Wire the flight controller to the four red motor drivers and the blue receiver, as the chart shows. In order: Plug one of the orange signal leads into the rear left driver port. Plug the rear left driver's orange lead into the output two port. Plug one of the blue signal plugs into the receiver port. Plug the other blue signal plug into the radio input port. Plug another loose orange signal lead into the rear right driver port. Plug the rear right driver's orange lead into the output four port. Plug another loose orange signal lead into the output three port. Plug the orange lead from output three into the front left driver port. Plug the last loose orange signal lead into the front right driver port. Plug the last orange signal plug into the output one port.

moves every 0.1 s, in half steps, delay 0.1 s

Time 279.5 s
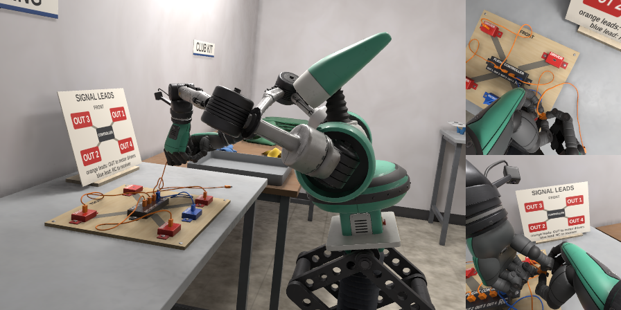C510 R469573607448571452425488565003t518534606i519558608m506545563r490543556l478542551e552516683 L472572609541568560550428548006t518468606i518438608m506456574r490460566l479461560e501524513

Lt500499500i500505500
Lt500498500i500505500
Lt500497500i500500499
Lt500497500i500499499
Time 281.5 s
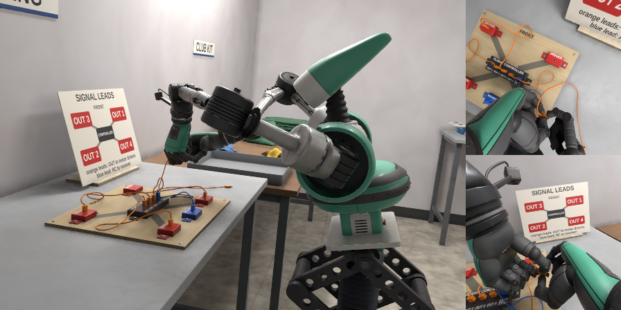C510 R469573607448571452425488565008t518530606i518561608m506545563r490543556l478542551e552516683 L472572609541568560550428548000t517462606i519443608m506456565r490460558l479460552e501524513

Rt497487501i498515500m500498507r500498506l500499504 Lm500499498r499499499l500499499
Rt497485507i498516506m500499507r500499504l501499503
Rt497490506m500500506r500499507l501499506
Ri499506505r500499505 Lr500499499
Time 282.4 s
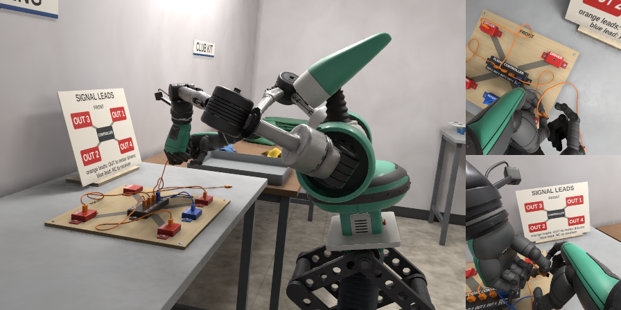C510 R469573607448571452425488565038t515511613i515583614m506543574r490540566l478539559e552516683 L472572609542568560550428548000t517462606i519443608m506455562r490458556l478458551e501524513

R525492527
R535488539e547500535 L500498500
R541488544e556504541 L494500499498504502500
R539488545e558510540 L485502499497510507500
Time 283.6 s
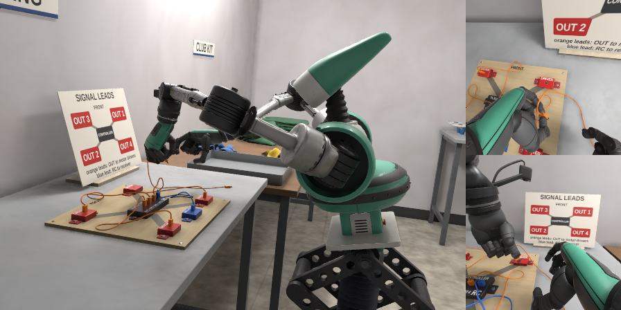C510 R468574621456578455413475542038t515510614i515583614m506543574r490540566l479539559e564522695 L456575608538584539580449533000t517462606i519443608m506455562r490458556l478458551e499525521

R440518497524472505500e464520487 L454506498489528525500e499494515
R442518497522472505500e464522487 L455504500491528525500
R450522497522474505500 L454506498491526525500
R462524496520476506500e472510484 L454506498491526525500
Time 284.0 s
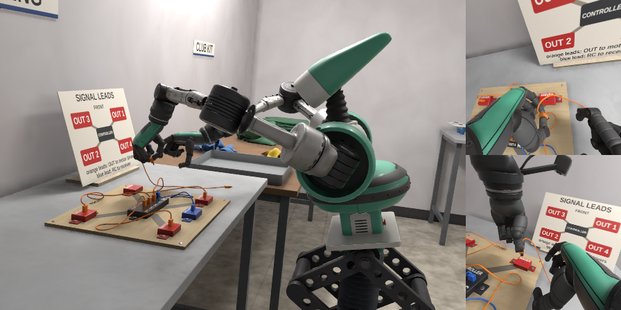C510 R456579621462584461407467518038t515510614i515583614m506543574r490540566l479539559e556525692 L446576607529592525593466517000t517462606i519443608m506455562r490458556l478458551e499525524

R479522497515480505500e483518496 L457508499491528525500
R489518498509488504500 L459510499491528525500
R496508501504494501500 L469518499491528525500
L479528499491528525500
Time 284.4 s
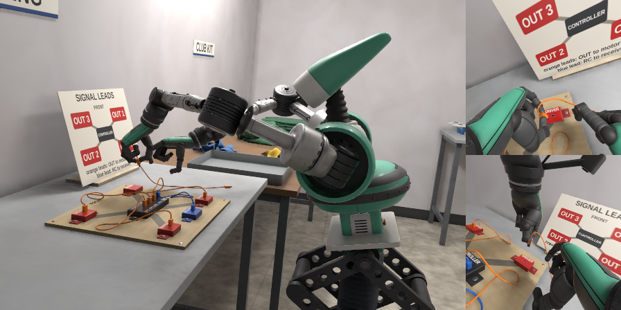C510 R450583621465587465407463501038t515510614i515583614m506543574r490540566l479539559e552527690 L436579606516598514599484499000t517462606i519443608m506455562r490458556l478458551e498526526

L490536500491526523500
R502500500 L500538502492524520500
L504532501493520516500
L502522502496512511500t505479486i504521483r500499499e500500490
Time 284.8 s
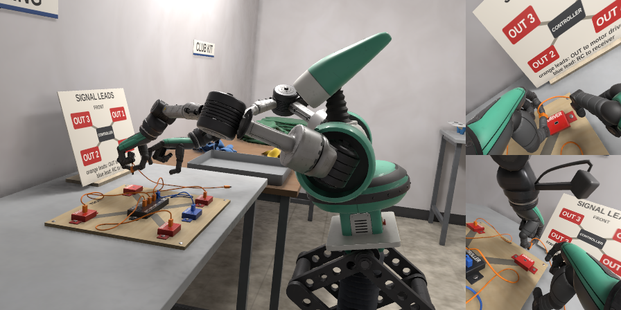C510 R450584621465587466407463499038t515510614i515583614m506543574r490540566l479539559e552527690 L432586606501600505598500480000t517462606i519443608m506455562r490458556l478458551e497528523

L502510500e502496498
L502502500500502502500e502496500
hold
hold
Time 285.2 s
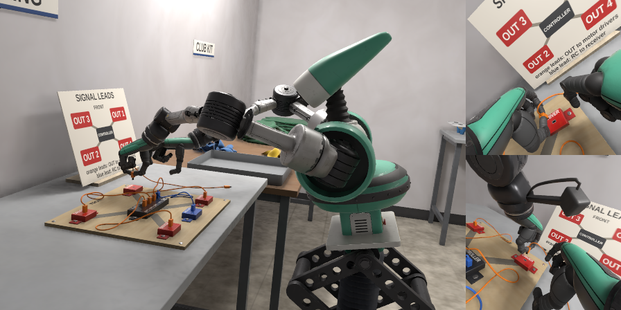C510 R450584621465587465407463500038t515510614i515583614m506543574r490540566l479539559e552527690 L433589606497600504596504474000t517462606i519443608m506455562r490457556l478458551e498528522

Rt502502502i505494503
Rt505520502i506493504
Rt505532500i504493504
Rt504532498i501492503
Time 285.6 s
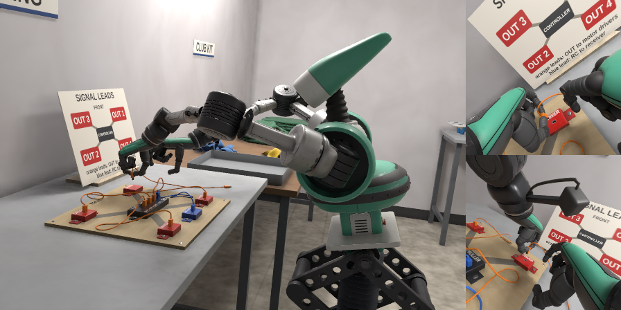C510 R450584621465587466407463500025t518521616i520577618m506543574r490540566l479539559e552527690 L433589606497600504596504474000t517462606i519443608m506455562r490457556l478458551e498528522

Rt504532493i500496503
Rt504531489i500500503
Rt503529485i500504503
Rt504526477i500505502
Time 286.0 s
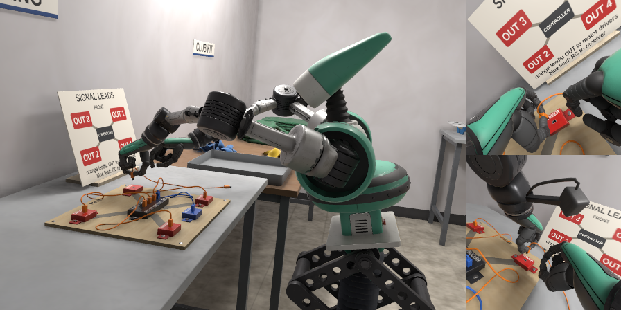C510 R450584621465587466407463500000t523562608i520574622m506543574r490540566l479539559e552527690 L433589606497600504596504474000t517462606i519443608m506455562r490457556l478458551e498528522

Ri500505502
Ri500505502
Ri500503502
Ri500503502
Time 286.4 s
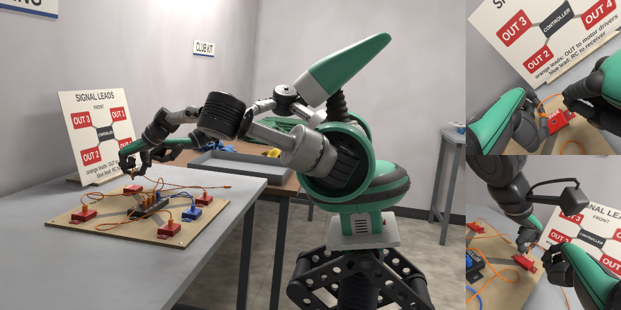C510 R450584621465587466407463500000t525578595i521584625m506545574r490540566l479540559e552527690 L433589606497600504596504474000t517462606i519443608m506455562r490457556l478458551e498528522

Ri501507500
Ri500503501
Ri500502501
Ri499500501
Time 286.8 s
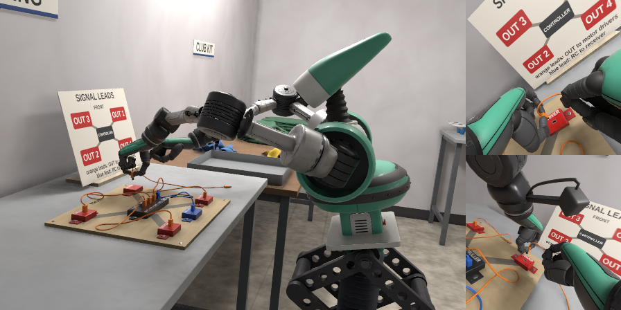C510 R450584621465587465407463500000t526580592i521593626m506543574r490540566l479540559e552527690 L433589606497600504596504474000t517462606i519443608m506455562r490457556l478458551e498528522

Ri500502500
Ri500502500
Ri500502500
Ri500501501
Ri500501501 Lt506479487i505521483
Ri500503500
Ri500504498
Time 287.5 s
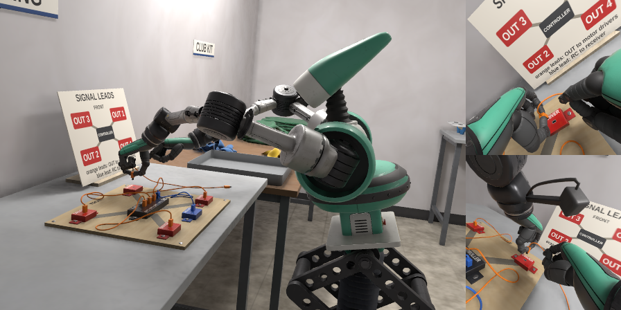C510 R450584621465587466407463500000t526580592i521602625m506543574r490540566l479540559e552527690 L433589606497600504596504474000t518462606i519443608m506455562r490457556l478458551e498528522

hold
Lt502478485i505519484
hold
hold
L502504502503506497500
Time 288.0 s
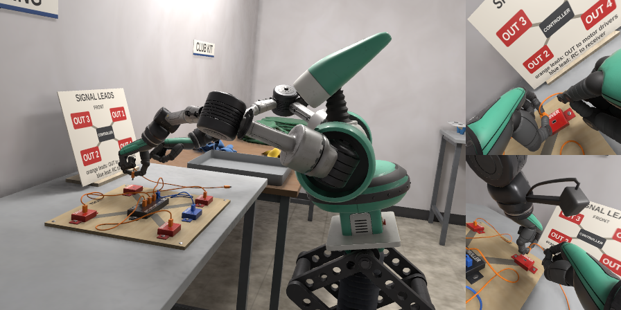C510 R450584621465587466407463500000t526580593i521605624m506543574r490540566l479540559e552527690 L433589606497600504596504474000t521462607i519444608m506455562r490457556l478458551e498528522

L502510502509510496500
L502516498513514495500
R500500498 L500520498513514495500
R500508492 L502520500509510496500
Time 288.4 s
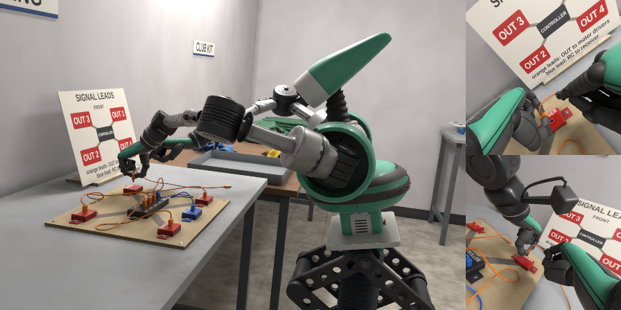C510 R450584621465587465407463500000t526580593i521605624m506543574r490540566l479540559e552527690 L433591607500600510595504468000t521462607i519444608m506455562r490457556l478458551e497531519

R501516485500500502500 L502518502
R501526479 L502514502
R500532471 L502510500
R499530467 L500508500
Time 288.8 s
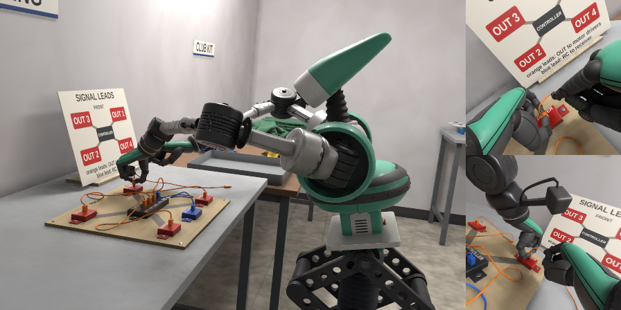C510 R450588617465587466407462500000t526580593i521605624m506543574r490540566l479540559e549532689 L433595607502599514593503464000t521462607i519444607m506455562r490457556l478458551e497534517

R496520466 L500510500
R493512471
R490508476 Lt501478484i505519485
R488508484
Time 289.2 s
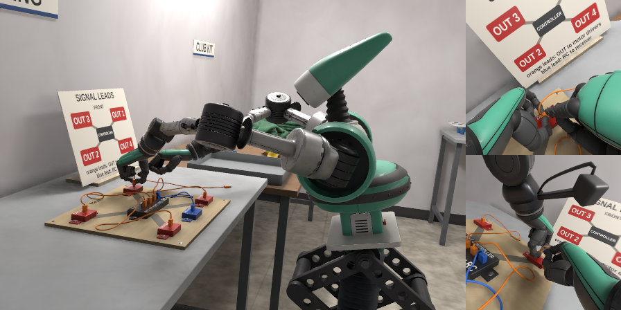C510 R450592611465587466407462500000t526580593i521605624m506543574r490540566l479540559e545535687 L433595607502599514593504464000t521462607i519444607m506455562r490457556l478458551e497534517

R488508490
R492512494
R499518496
R502522498
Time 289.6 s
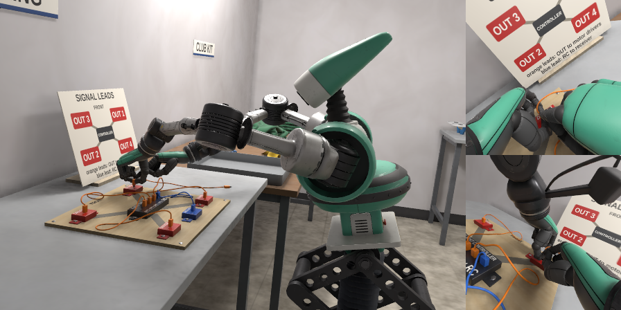C510 R448594609464587466408462500000t526580592i521606624m506543574r490540566l479540559e542536685 L433595607502599514593504464000t521462607i519444607m506455562r490457556l478458551e497534517

R502526498
R502532498i500497501
R502536498i499494502
R502534500i498492503
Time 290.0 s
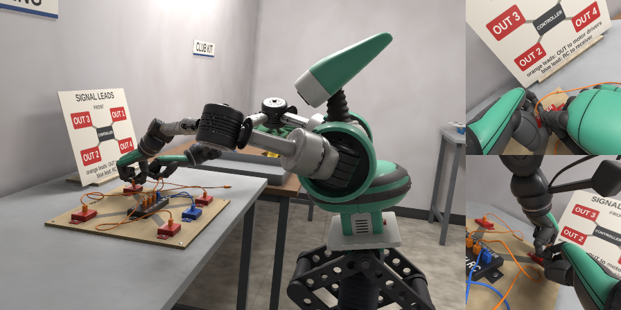C510 R448596608462586466408460500000t526581591i522610622m506543574r490540566l479540559e542540686 L433595606502599514593504464000t521462607i519444607m506455562r490457556l478458551e497534517

R502532500i497489504 Lt500479484
R500532498i497488504
Rt500502497
hold
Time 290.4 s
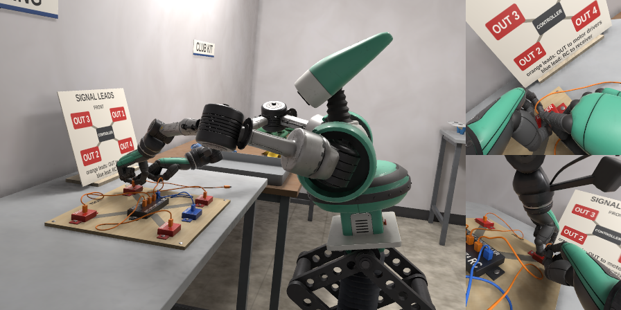C510 R448597608460585465409458500000t526582590i522613621m506543574r490540566l479540559e542542686 L433596606502599514593503464000t521462607i519444607m506455562r490457556l478458551e496534517

hold
hold
L498502500
hold
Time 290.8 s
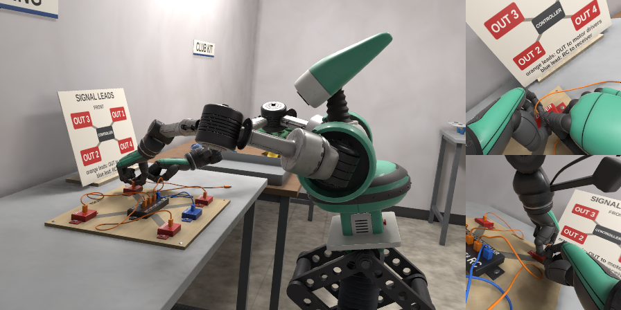C510 R448598608460585465409458500000t526582590i522611622m506543574r490540566l479540559e542543686 L433596607502599514593503464000t520462607i519443608m506455562r490457556l478458551e496535517

R502524500502500489500
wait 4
L496502499
Lt499484489i503515490
R502528498 Lt500495497i501505497
R502530498 Lt500501500i500499500
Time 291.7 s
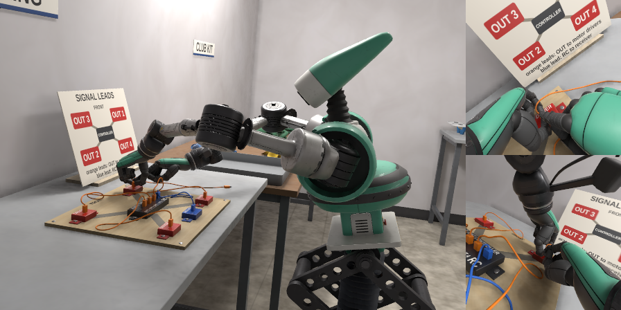C510 R448598608460585465409458501000t526582590i522612622m506543574r490540566l479540559e542543686 L433596607502599514593503464000t520462607i519443608m506455562r490457556l478458551e496535517

Lt500502500
R502526498 Lt500502500i499498500
R500520500 Lt500503500i500497500
R500508500 L498500500t499506501i499494500m500501502r500501502l500501501
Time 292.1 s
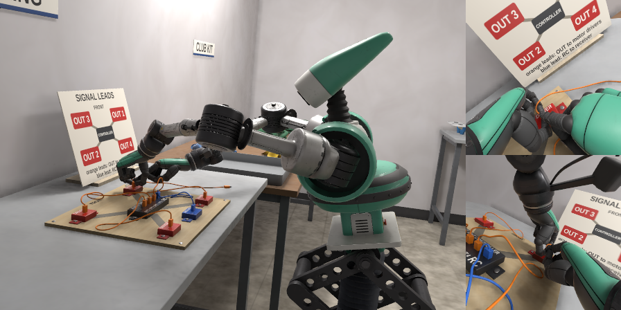C510 R448598608460585465410457501000t526582590i522612621m506543574r490540566l479540559e542543686 L433596607502599514593503464000t520464607i518442608m506455562r490457556l478458551e496535517

R500494502 L500490500t498508501i499493500m500501506r500501504
R503480503 L500480498r500503504l501502505
R506468507i498491503 L495466487t498503499m500500506r500501505l501501504
R508456517i499493502 L492458475m500500506
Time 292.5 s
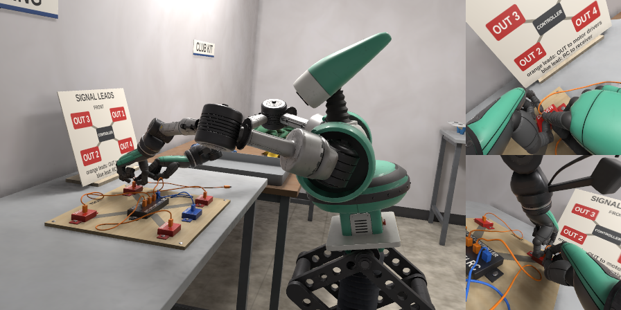C510 R448595609463586466408460500000t526580592i520605624m506543574r490540566l479540559e543539686 L433595606502599514593503464011t519471608i517435608m506456567r490459559l478460553e497534516

R509454533 L491460471m500500505r500500502l500500502
R509460547 L494472475r500500502
R505472548 L495486487r500500502l500500502
R503482540 Lm500500501r500500502
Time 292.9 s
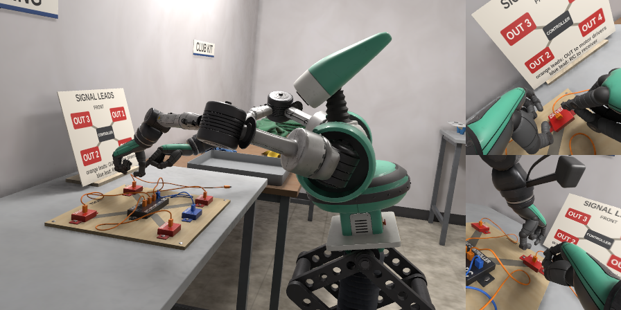C510 R450586615464587466408462500000t526579593i519602625m506543574r490540566l479540559e548532689 L431587601502599514593503464012t518472607i517434608m506456573r490460563l478461557e498532512

R502492520 Lr500500502l500500502
R501496506 Lr500500502
Re499492496 L502500500
hold
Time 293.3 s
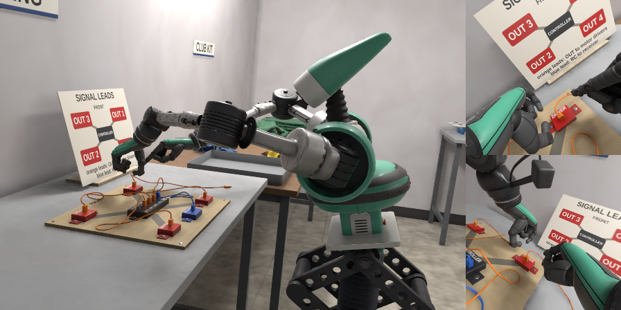C510 R451584620464587466408462500000t526579593i519602625m506543574r490540566l479540559e552530691 L431586601502599514593503464012t518472607i517434608m506456574r490460565l478461559e498532512

hold
hold
R500500502500502500500t500502496i498498500 L500498500500500498500
R509500504500506498500t496474511i496494500 L504492499501496496500
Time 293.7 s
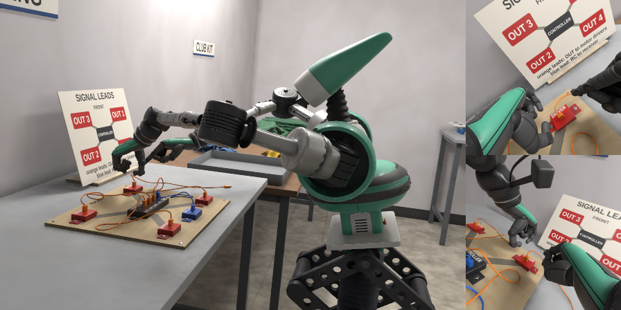C510 R451584620464587466408462500000t526579593i519602625m506543574r490540566l479540559e552529691 L431586600502599514593503464012t518472607i517434608m506456574r490460566l478461559e498532512

R521500510501510496500t492448514i496489500 L508484498503490493500
R536498516502518491500i498492499 L514472497503482487500
R548498524501526487500t495471504i499496497 L520462498504476481500
R558498528501530485500i500494490 L528462496505474478500
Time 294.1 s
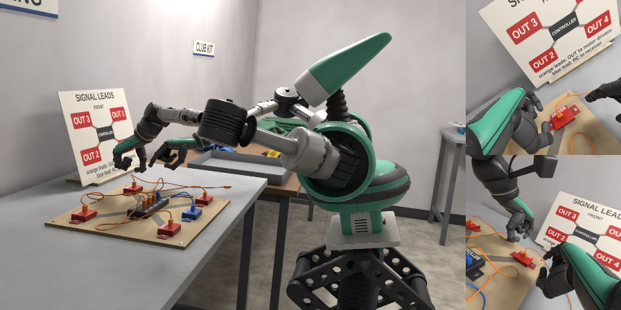C510 R455584622465588469407465507015t519537607i515591626m506543574r490540566l479540559e554529692 L433583600506599515596498471012t518472607i517434608m506456574r490460566l478461559e499531512

R560500532503532485500i500489483 L534464495505472476500e509472504
R560500532503532485500i501489485e526480508 L539470493505470474500e512476499
R560500530503532485500i501490491e526478505 L546476494505470476500e505484495
R560498532503532485500i502490498 L548480493505470476500e508488490
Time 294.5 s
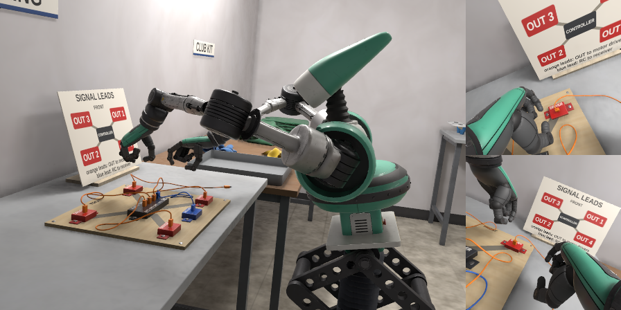C510 R467584629468592477408474528018t517528607i516579610m506543574r490540566l478539559e560526695 L440576599519596522598482491012t518472607i517434608m506456574r490460566l478461559e500526512

R562500531502532483500i501494500 L548482493505470476500e508488490
R562500531502532483500t500499500i501495500 L550482493505472476500e508488490
R560500532502534483500i500496500 L550482493506472474500e510488488
R560500532502534483500t499498499i500496499 L549484491506472474500
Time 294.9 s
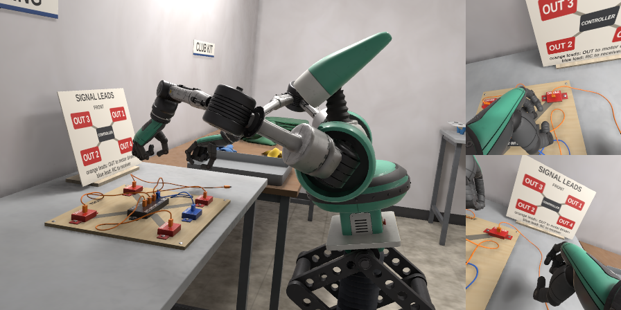C510 R480584636474595485414484549014t517528607i517570608m506543574r490540566l479539559e565522697 L451571598529590531593466511012t518472607i517434608m506456574r490460566l478461559e502523510

R560498530503532485500t500507497i501490496m500500497r500500498l500500498 L547482491505470476500
R560500532503532485500t500501499i500498499m500501500r499500500l500499500 L549482491505470476500
R560502532502532483500t501506498i501495498m500500499r500500498l500500499 L550482493505472476500
R556504529502532483500t500497502i499504502m500500502r500500501l501500501 L550484493505472474500
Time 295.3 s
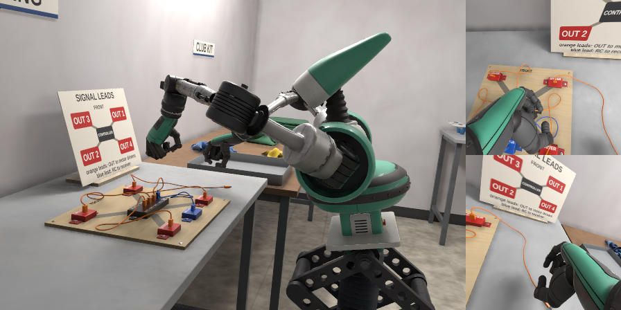C510 R493584643481598492427492568007t517531605i518562606m506544572r490540565l478539558e569521698 L462568597536583543581449529012t518472607i517434608m506456574r490460566l478461559e504521506

R549510526502534483500 L550484493505472474500
R535526519503532485500i499504502e483488487 L543490492505472476500e511494483
R521538512503528487500 L536496494505474478500
R509536504504522489500 L523504495504482483500
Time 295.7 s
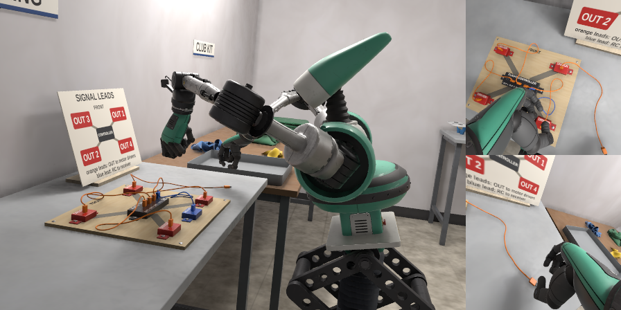C510 R504587648491600496444498583011t517528607i517565608m506543574r490540566l479539559e570520697 L472564595540574554563435543012t518472607i517434608m506456574r490460566l478461559e506521503

R502528502502516491500 L512508497504488489500
R498514500 L502506500501494494500
hold
hold
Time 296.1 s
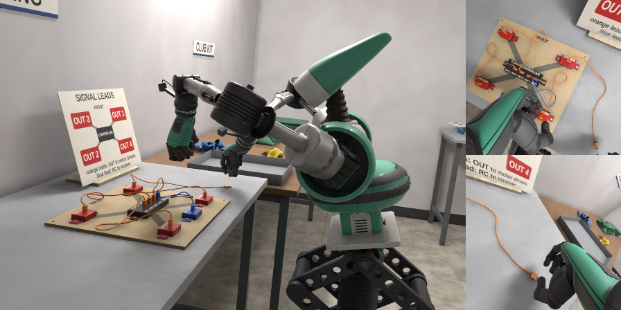C510 R505593649497600499455500589012t517528607i517566608m506543574r490540566l479539559e564519694 L475565595540569560552429547012t518472607i517434608m506456574r490460566l478461559e506521501

hold
hold
hold
hold
R502512500500502498500
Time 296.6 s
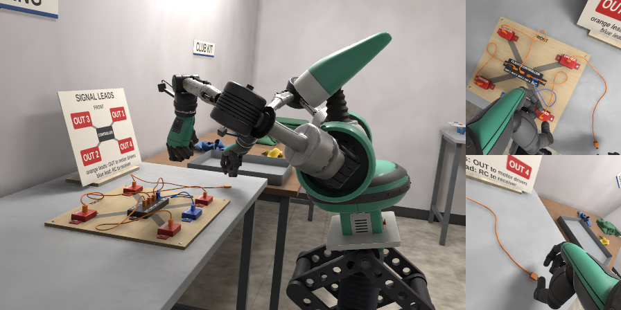C510 R505593649497600499455500589012t517528607i517566608m506543574r490540566l479539559e564519694 L475565595541569559552429547012t518472607i517434608m506456574r490460566l478461559e506521501

R504524499501504496500
R504538499503504493500
R502544500
R502538500502502498500
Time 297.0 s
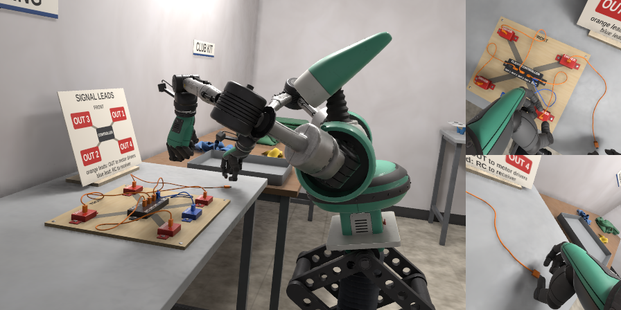C510 R506598649499600499456500590012t517528607i517566608m506543574r490540566l479539559e561521693 L475565595541569559552429547012t518472607i517434608m506456574r490460566l478461559e506521501

R502528500
R502518500
R500510500
hold
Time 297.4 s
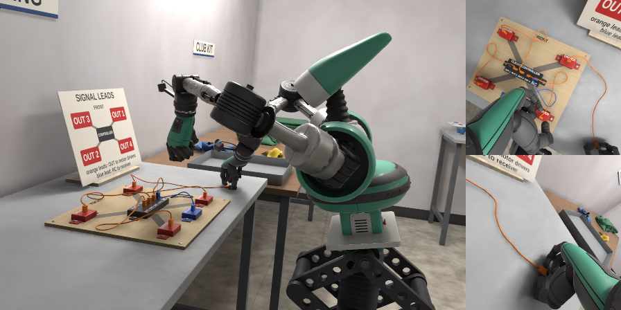C510 R506604649500600500457500590012t517528607i517566608m506543574r490540566l479539559e557523692 L475565595541569559552429547012t518472607i517434608m506456574r490460566l478461559e506521501

L500500500
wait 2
Rt501505500i501496501
hold
Ri500495500
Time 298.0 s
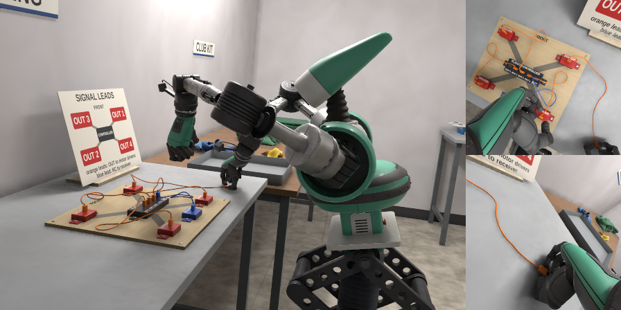C510 R506604649500600500457500590011t517528606i518565607m506543574r490540566l479539559e557523692 L476565595541569559552429547012t518472607i517434608m506456574r490460566l478461559e506521501

R502506500t500502500i500496500
Ri500496500
Rt500502501i501496501
Rt500503501i500496501
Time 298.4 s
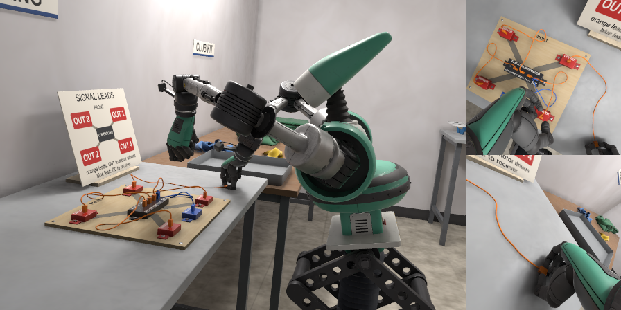C510 R506605649500600500457500590004t518533606i518560607m506543574r490540566l479539559e557523692 L475565595541569559552429547012t518472607i517434608m506456574r490460566l478461559e506521501

Rt500501500i500501500
Rt500501499i500498499m500500499
Rt501504497i501496497m500500497r500500497l500500498
Rt501506497i501493497
Ri501494498m500500497r500500497l501500497
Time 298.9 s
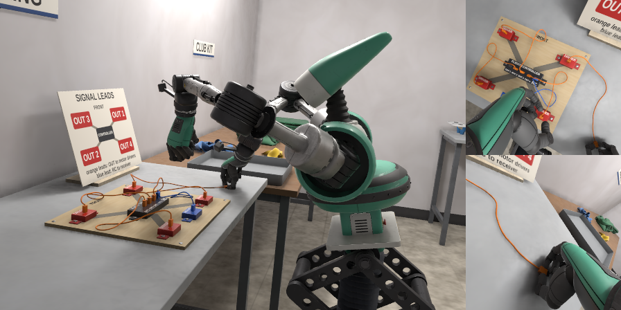C510 R506605649500600500457500590002t518534605i518559606m506544573r490540565l479539559e557523692 L475565595541569559552429547012t518472607i517434608m506456574r490460566l478461559e506521501

Rt500506498m500500497r500500497
Ri501494498m500500497r500500497l501500498
Ri501493498m500500497r500500497l500500498
Rm500500497r500500497l500500498
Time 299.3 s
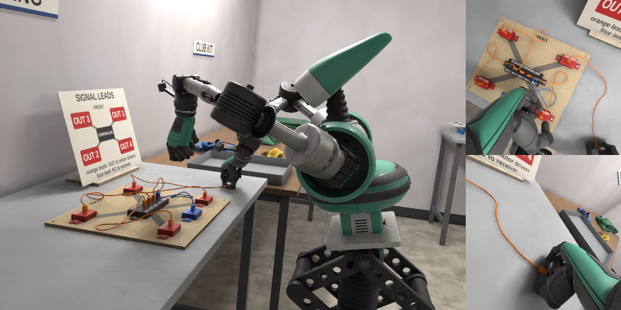C510 R506605649500600500457500590002t518534605i519559606m506544569r490540561l479539556e557523692 L475565595541569559552429547012t518472607i517434608m506456574r490460566l478461559e506521501

hold
R502504500t500507497m500500497r500501497l500501498
R502502500 L500500500500500502500
R502496500
